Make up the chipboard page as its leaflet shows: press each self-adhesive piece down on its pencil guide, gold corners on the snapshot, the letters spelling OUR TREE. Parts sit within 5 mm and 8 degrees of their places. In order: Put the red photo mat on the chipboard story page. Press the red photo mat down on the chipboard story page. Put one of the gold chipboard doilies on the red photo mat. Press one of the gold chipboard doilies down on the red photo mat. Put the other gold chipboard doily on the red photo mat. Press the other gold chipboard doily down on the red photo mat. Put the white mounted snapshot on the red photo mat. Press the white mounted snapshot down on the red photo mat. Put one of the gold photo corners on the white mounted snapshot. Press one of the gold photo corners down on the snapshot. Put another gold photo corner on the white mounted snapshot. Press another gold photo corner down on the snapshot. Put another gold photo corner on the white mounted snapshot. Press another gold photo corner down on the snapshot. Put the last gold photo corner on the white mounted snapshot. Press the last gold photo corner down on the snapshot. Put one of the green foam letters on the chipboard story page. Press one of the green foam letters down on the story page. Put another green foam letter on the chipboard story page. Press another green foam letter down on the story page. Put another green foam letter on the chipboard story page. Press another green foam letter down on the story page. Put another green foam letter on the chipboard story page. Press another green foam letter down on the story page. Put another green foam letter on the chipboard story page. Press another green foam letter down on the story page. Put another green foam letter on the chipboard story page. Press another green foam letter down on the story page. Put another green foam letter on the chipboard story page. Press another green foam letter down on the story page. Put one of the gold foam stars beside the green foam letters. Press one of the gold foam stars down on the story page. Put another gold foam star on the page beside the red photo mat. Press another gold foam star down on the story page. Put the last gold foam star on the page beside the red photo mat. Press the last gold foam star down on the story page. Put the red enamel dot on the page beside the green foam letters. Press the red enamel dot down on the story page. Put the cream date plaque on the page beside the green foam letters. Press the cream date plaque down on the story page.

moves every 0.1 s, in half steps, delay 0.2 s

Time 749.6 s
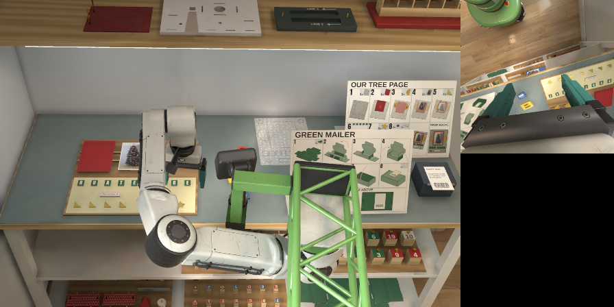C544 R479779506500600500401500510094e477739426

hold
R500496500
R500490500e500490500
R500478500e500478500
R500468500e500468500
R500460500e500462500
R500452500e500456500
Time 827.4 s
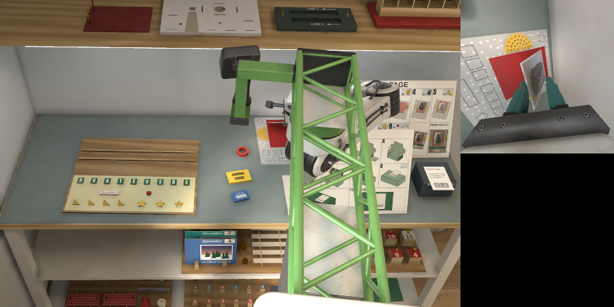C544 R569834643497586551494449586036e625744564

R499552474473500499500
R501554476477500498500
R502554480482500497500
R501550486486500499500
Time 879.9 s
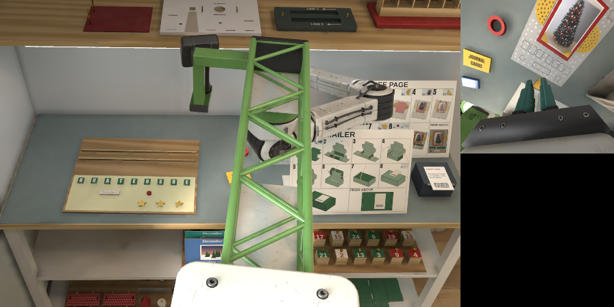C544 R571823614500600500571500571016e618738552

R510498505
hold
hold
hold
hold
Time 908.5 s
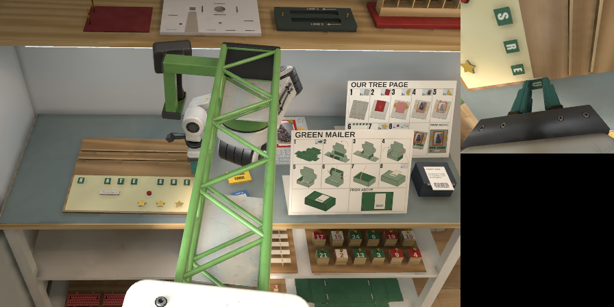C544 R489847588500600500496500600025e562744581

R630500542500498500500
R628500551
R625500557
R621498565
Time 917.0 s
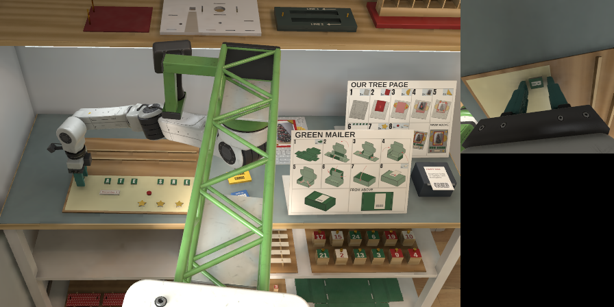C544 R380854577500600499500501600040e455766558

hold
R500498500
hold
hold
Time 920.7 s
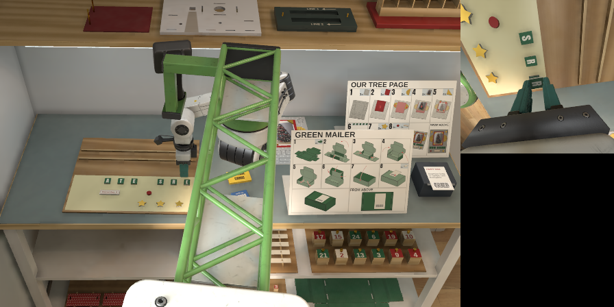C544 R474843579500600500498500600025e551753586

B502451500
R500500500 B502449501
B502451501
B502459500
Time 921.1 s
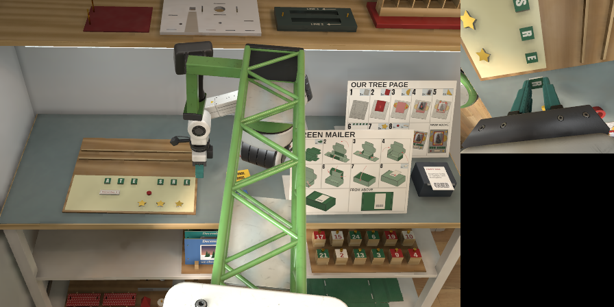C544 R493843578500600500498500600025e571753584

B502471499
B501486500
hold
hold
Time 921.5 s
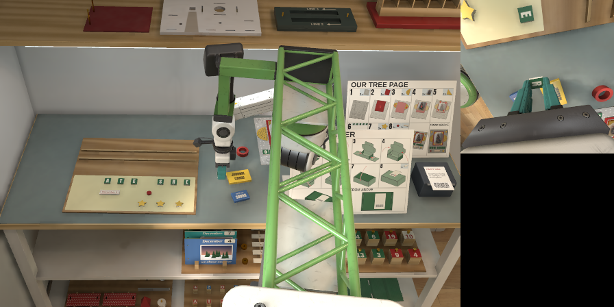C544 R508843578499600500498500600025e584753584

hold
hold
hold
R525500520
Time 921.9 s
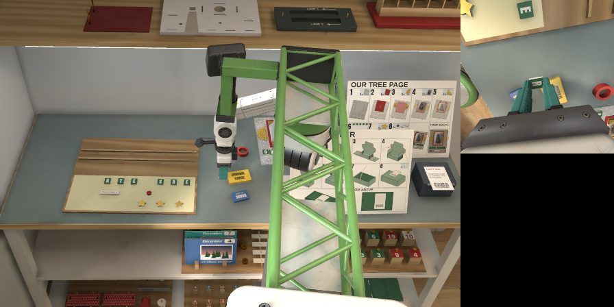C544 R508843577500600500498500600025e584753584

R552502543
R581504565500498500500
R595506577
R607506585500498500500
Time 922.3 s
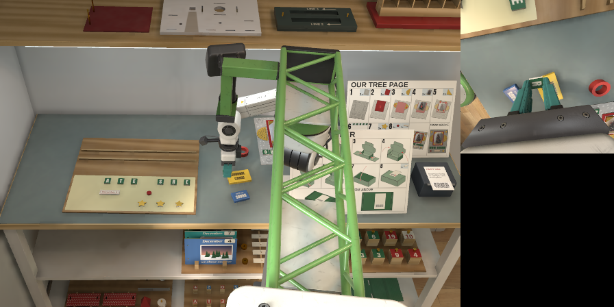C544 R515844583500600500497500600025e592750581

R608506587500498500500
R608506587500498500500
R605506587500498500500
R605506587500496500500
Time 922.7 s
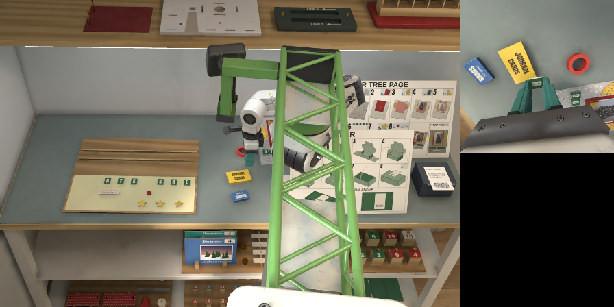C544 R537845601500600500496500600025e606747574

R600508580
R576516561502498499500
R548522538
R520516517
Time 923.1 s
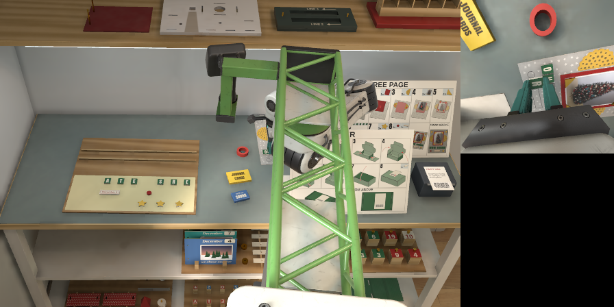C544 R559847618500600499494501600025e612748569

R507506505
hold
hold
R498512501
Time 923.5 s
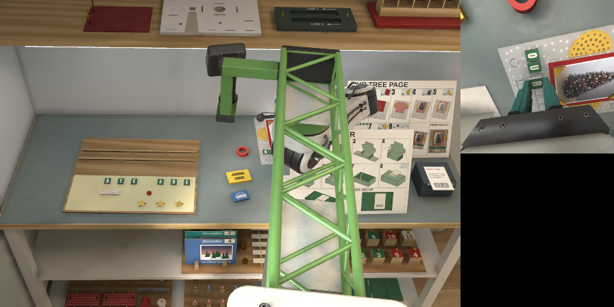C544 R563850621500600500494500600025e612750569

R498526501
R499528498
R499520498500500500510
R500510500500500500506
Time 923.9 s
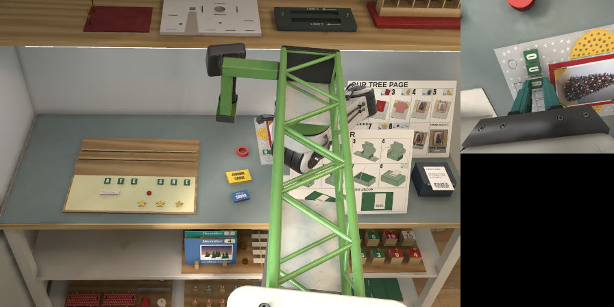C544 R563854621500600500494500600025e611753569

hold
hold
hold
hold
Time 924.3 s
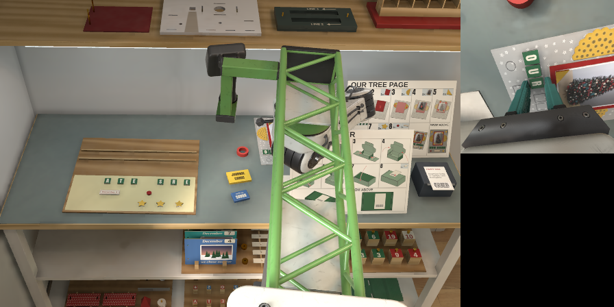C544 R563855621500600500493500600032e610754569

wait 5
R502500499
hold
hold
hold
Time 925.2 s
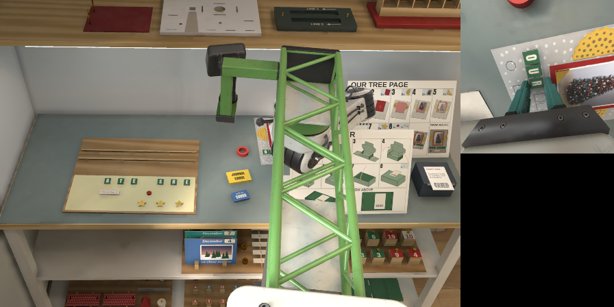C544 R563855621500600500494500600031e610754569

R499492498
R499488498500500500481
R500490500
hold
R500498500
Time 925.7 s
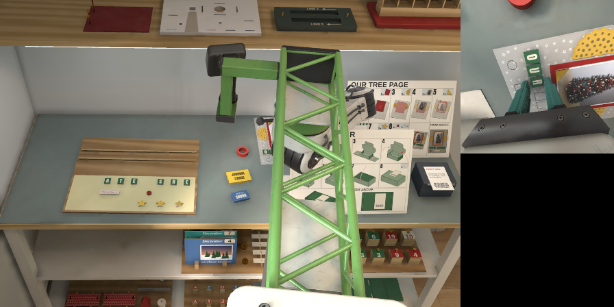C544 R563854621500600500493500600031e611752569

hold
hold
R500500500
R500508500
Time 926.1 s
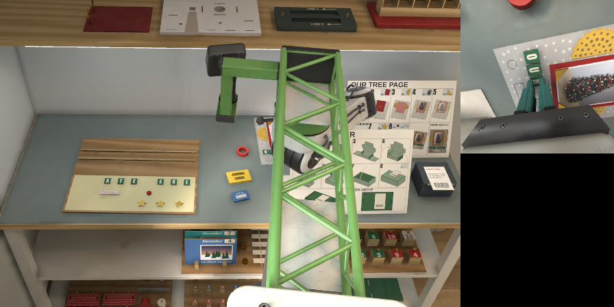C544 R563853621500600500494500600012e611752569

R500514500
R499512498
R500508500
hold
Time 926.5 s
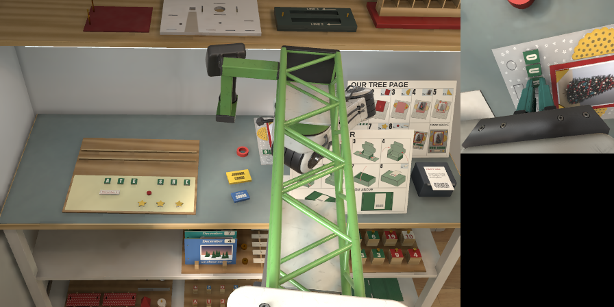C544 R563855621500600500494500600012e611753569

hold
R499480498
R489454496500500500528
R447450484
R406468470e468484527
R377486460500502500500e447498537
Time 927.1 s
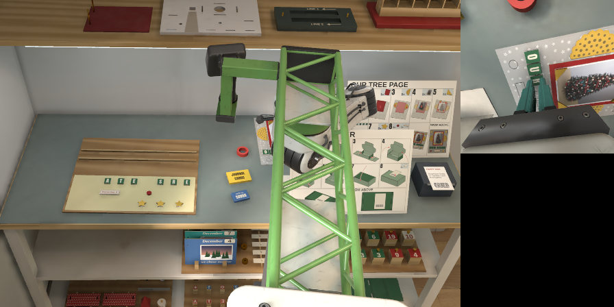C544 R561849621500600500494500600012e611749570

R367494458e431504543
R363498456e415512546
R363500456
R366500457500502500500
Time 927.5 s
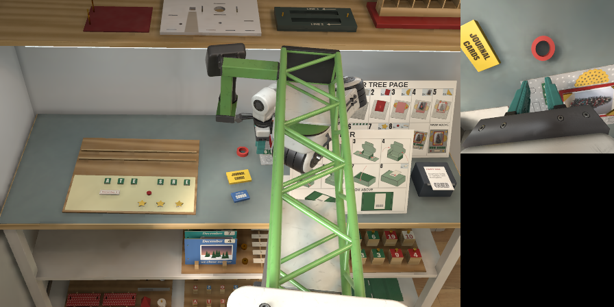C544 R535846613500600500495500600040e597749579

R364498458
R366498457500502500500
R366500457500502500500
R364500458500502500500
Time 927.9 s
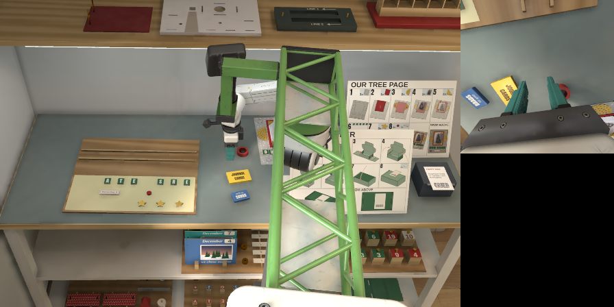C544 R507846604500600500496500600040e576752587

R364500458500502500500
R366498457
R366498457
R364498458501502502500
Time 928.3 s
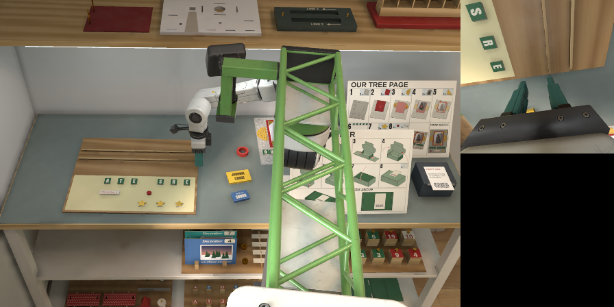C544 R478846596501600500497500600040e550755588

R366500457
R366500457500502500500
R364500458500502500500
R367500458
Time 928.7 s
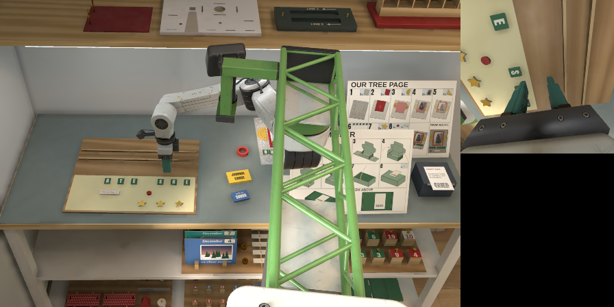C544 R450846587500600500498500600040e522758582

R374500460501502502500
R400506469
R431510480
R467508492
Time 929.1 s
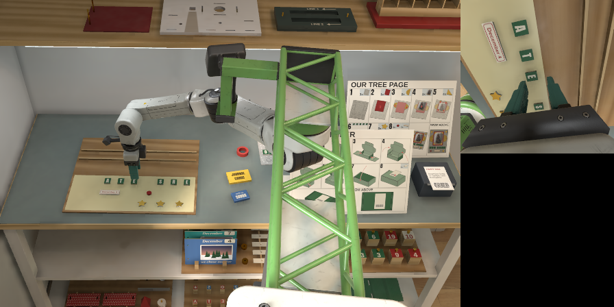C544 R422846578501600499500501600040e497760566

R489502499
hold
hold
hold
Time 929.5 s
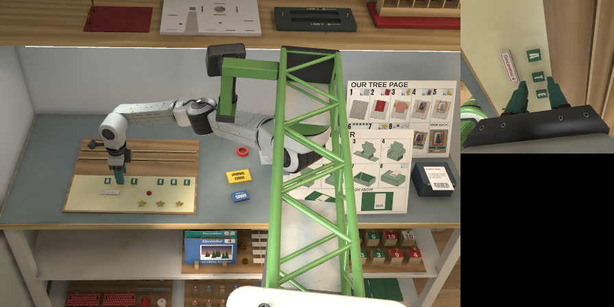C544 R416848576501600500500500600040e492761561

R498514504
R497528505
R497532503
R498524501
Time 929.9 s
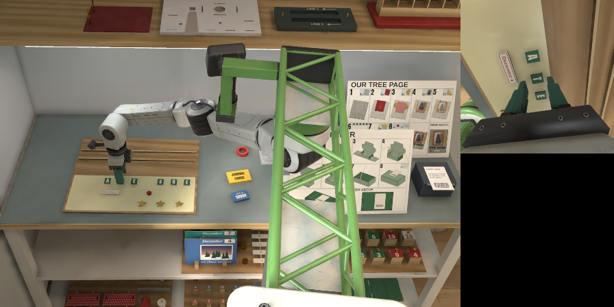C544 R415850577500600500500500600040e490763558

R500514500
hold
hold
R500500500500500500479
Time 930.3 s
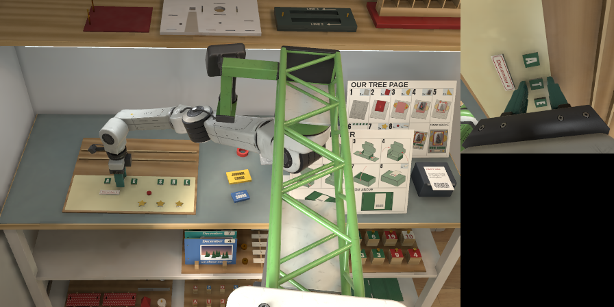C544 R415854577500600500500500600040e489765556

hold
hold
hold
hold
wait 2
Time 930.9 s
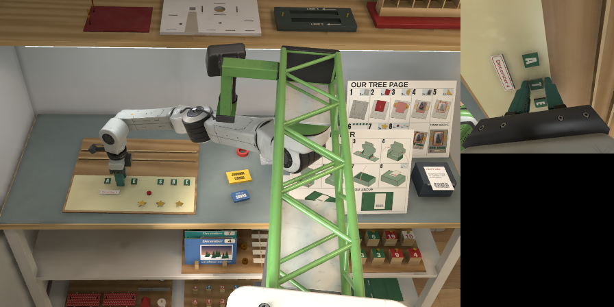C544 R415854577500600500500500600026e489765556

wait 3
R501478502
R507460502
R540458513
R578472523500498500500
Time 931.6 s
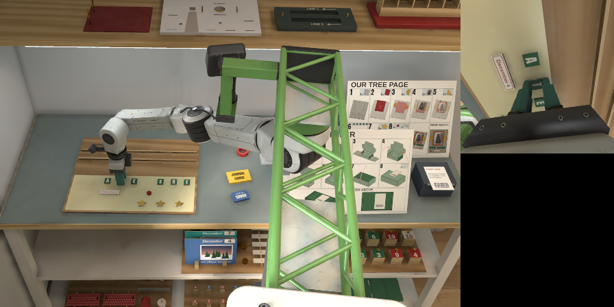C544 R416851578500600500500500600025e491763559

R611482534
R628490536
R639494540
R641496543499498498500
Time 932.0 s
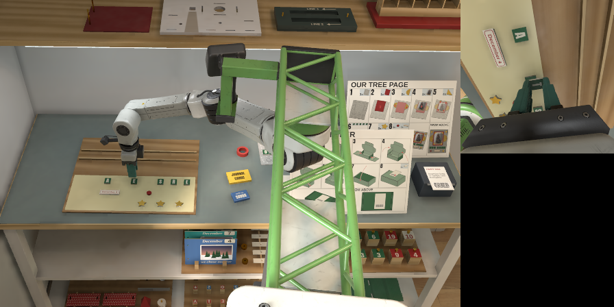C544 R433846583500600501499499600025e514758578

R641496543
R640496544499498498500
R640496541
R638496542499498498500
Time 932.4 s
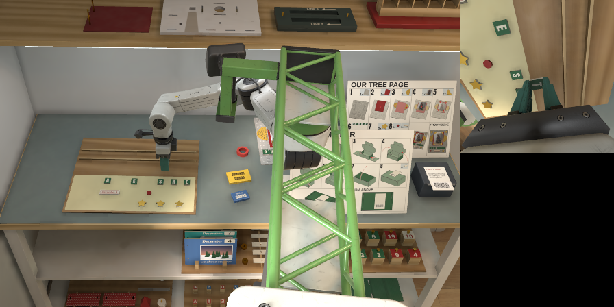C544 R462845591500600501498499600025e542755587

R638496542e631490499
R638496542500498500500
R640496541
R638496542500498500500
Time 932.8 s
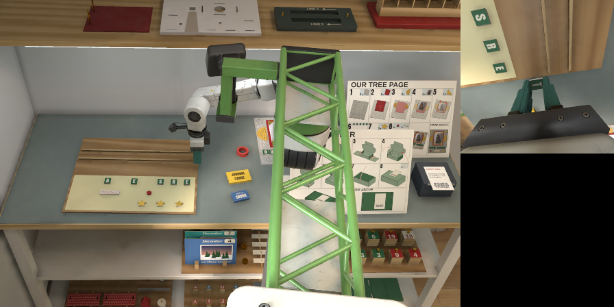C544 R491844600500600500497500600025e569752588

R637494541
R633494539
R614496535499498498500
R585498525
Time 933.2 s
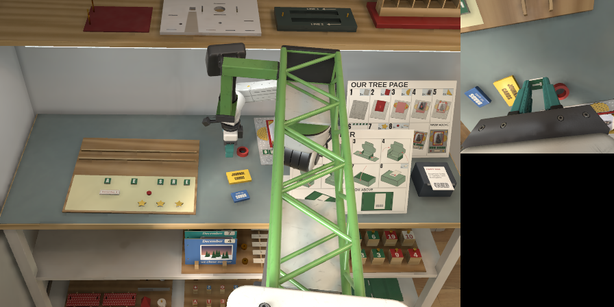C544 R520843608500600500496500600025e593748581

R547498515
R518498506
hold
hold
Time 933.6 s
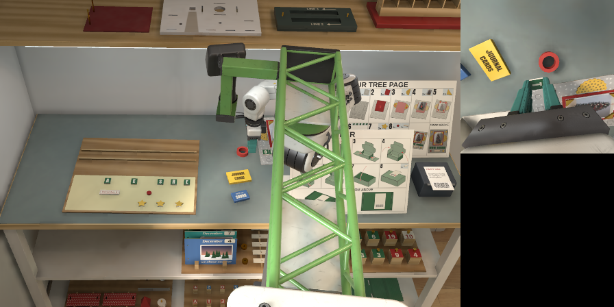C544 R536843613500600500495500600025e600747578

hold
B501494500
B502481500
B504470500
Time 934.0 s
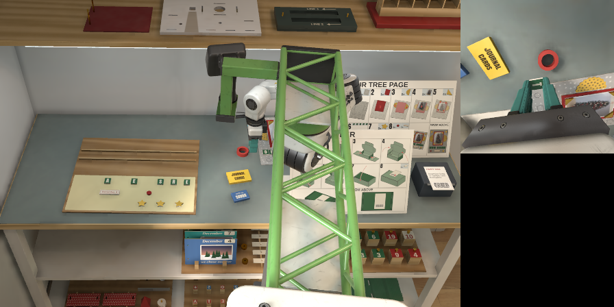C544 R536843613501600500495500600025e601747578

B504469500
B502479500
hold
hold
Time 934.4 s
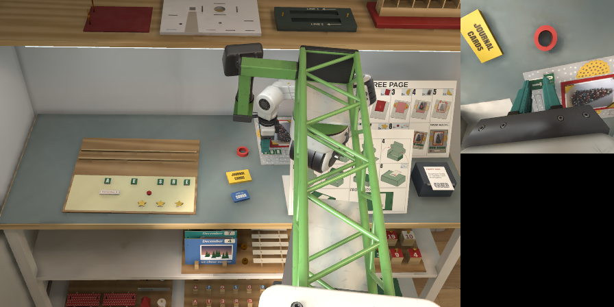C544 R549843613500600500495500600025e613747578

hold
hold
R529504509
R561508522
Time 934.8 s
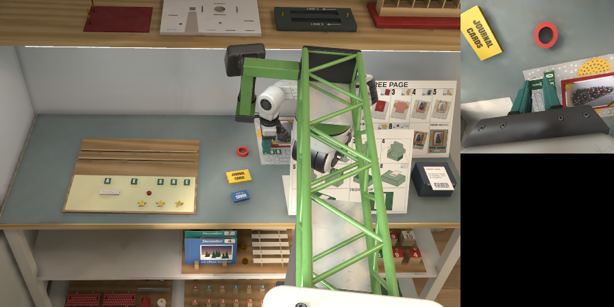C544 R549843613500600500495500600025e613747578

R592512534
R603516541501498502500
R587524534
R557528520500498500500
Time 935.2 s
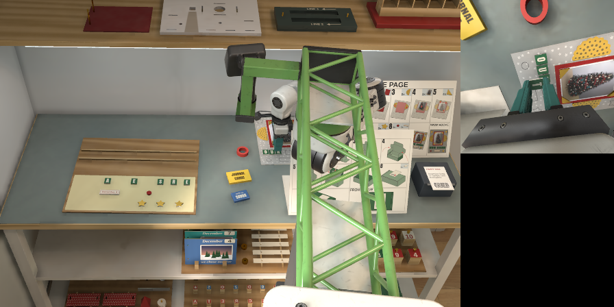C544 R565845619500600500494500600025e621748573

R525520508
hold
hold
hold
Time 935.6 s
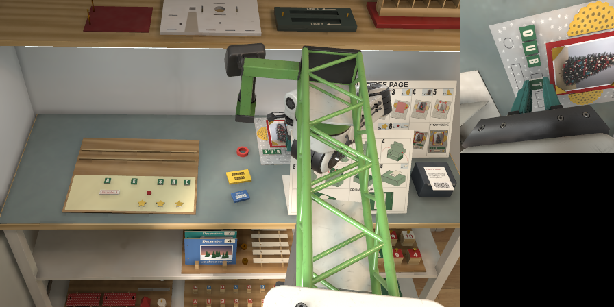C544 R573850622500600500493500600025e623751570

hold
hold
R497500500
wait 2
R500498500
hold
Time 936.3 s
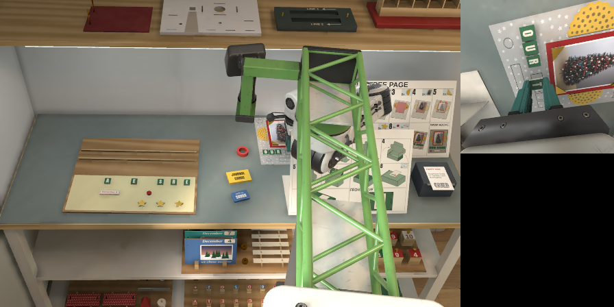C544 R573850622500600500493500600025e623751571

hold
R499514498
R499526498
R499528498
R498520501500500500510
R498510501500500500506
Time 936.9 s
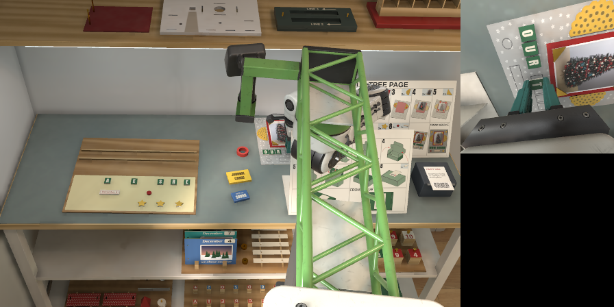C544 R572853622500600500494500600025e622753571

R500504500
hold
hold
hold
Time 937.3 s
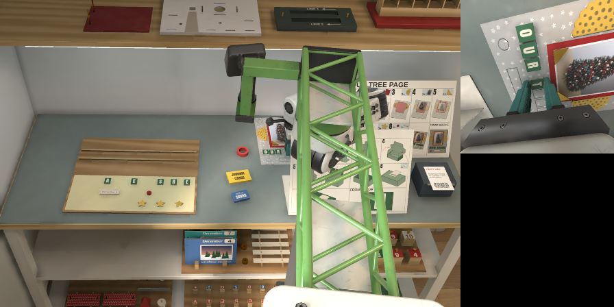C544 R572855622500600500494500600031e621754571

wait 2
R500492500
R500486500500500500481
hold
R500496500
hold
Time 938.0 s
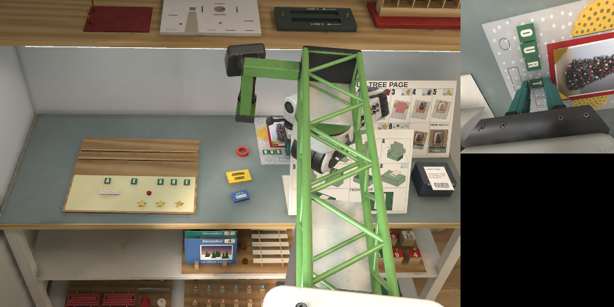C544 R572854622500600500493500600031e622753571

hold
hold
R500500500
R500508500
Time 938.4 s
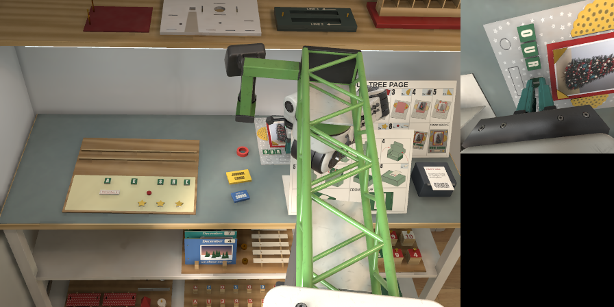C544 R572853622500600500494500600012e622753571

R500514500
R499512498
hold
hold
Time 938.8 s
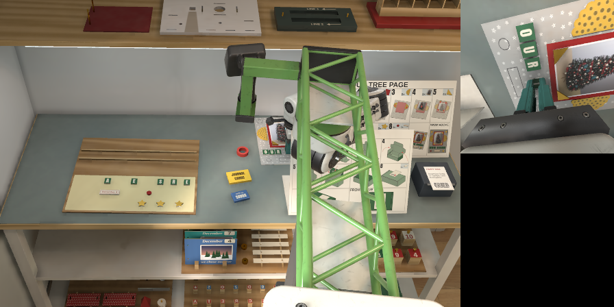C544 R572854622500600500494500600012e621754571

R499480498
R490456495500500500528
R456450482
R416466463500502500500
R387482454500502500500
